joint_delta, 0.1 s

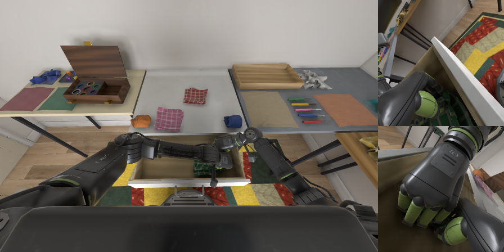R joints 11 34 -26 91 77 -71 -78, 381 -165 689, 5 12 -99, -1 99 12, 10, tips 15 35 124, 21 59 126, 4 61 125, -13 61 122, -28 62 110. L joints 50 2 -99 88 37 -51 6, 300 -161 690, 16 11 -98, -2 99 11, 8, tips 15 -36 124, 21 -58 125, 4 -61 126, -13 -59 122, -28 -60 110. Torso joints 400. Base. Head 0 55. Camera 94 -2 1362, 57 0 -82, 0 -100 0

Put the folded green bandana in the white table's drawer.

R502503495513482500523516t500492500i500509500m500504500r500506500l500505500 L498507502507497511499518t501509499i500488500m500494499r501494500l500493499 E499500
